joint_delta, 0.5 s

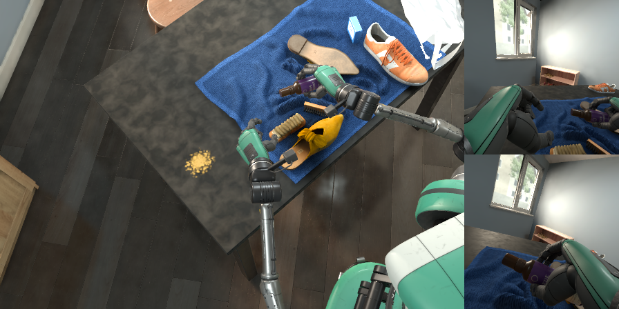R joints -12 57 30 123 18 -56 70, 525 -488 141, 63 -5 -78, 58 -63 51, 34, tips 15 22 124, 24 71 125, 6 70 125, -10 43 56, -22 42 51. L joints 77 -1 -59 77 48 -41 58, 559 -274 215, -3 -77 -63, -89 32 -34, 26, tips 15 -18 124, 15 -75 126, 6 -44 74, -10 -40 66, -21 -39 60. Torso joints 223. Camera 306 252 1307, 25 -35 -90, -91 -40 -10

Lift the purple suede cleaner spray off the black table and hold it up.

R399488577547600688359485t504539485i498480494m499481493r500500500l500500500 L533498450487501529550500t500500500i500499500m500500500r500500500l501500500
